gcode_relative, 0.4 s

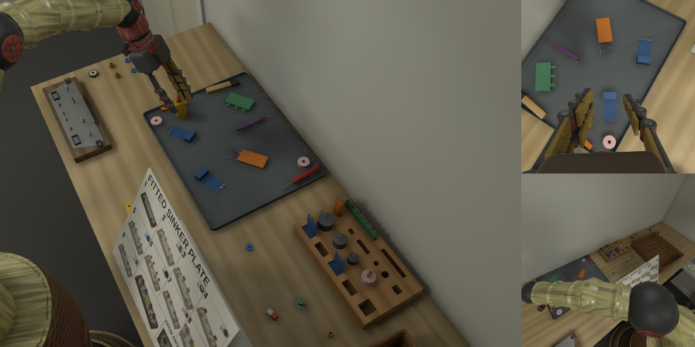R 524 519 155, 31 -26 -91, -64 -77 0, 49. Base. Camera 532 -506 1196, 12 57 -81, 98 -22 -1

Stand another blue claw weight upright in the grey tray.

G91 G1 X-2.5 Y3.1 Z-69.2
